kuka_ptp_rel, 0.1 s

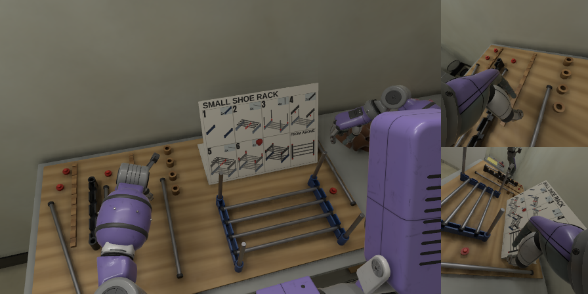R joints 105 51 -63 75 105 -78 -50, 583 -243 168, 0 0 -100, 34 94 0, 11, tips 15 28 124, 15 65 126, 7 43 74, -10 40 66. L joints 97 68 -65 86 67 -74 71, 569 419 109, -1 -35 -94, -65 -71 28, 18, tips 15 -24 125, 15 -70 125, 6 -43 74, -10 -40 66. Torso joints 389. Base. Camera 18 352 982, 60 -19 -77, -26 -96 3

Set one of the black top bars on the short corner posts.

R: GRIP(10.6)
L: PTP_REL {A1 1.12, A2 -2.02, A3 -0.44, A4 -4.78, A5 -3.62, A6 -2.66, A7 1.80}
